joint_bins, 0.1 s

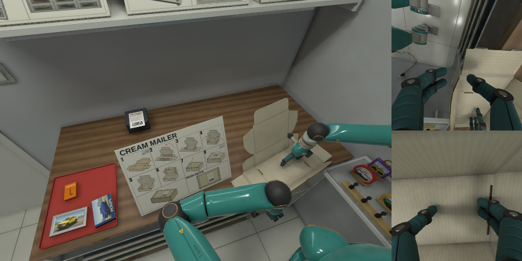R joints 82 70 -81 105 -96 71 -48, 474 -261 859, 8 0 -100, 21 -98 1, 76, tips 0 -46 145, 12 46 146, -12 48 146. L joints 73 35 -63 128 -116 90 114, 312 -17 891, 10 -25 -96, 97 22 5, 37, tips 0 27 146, 12 -26 147, -12 -26 147. Torso joints 469. Base. Camera 175 320 1605, 62 -20 -76, -29 -96 1

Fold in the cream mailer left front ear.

128 128 128 128 128 128 128 157 128 128 129 128 128 128 128 127 130 129 128 129 128 129 128 128 76 128 128 128 128 128 128 128 128 128 128 128 128 128
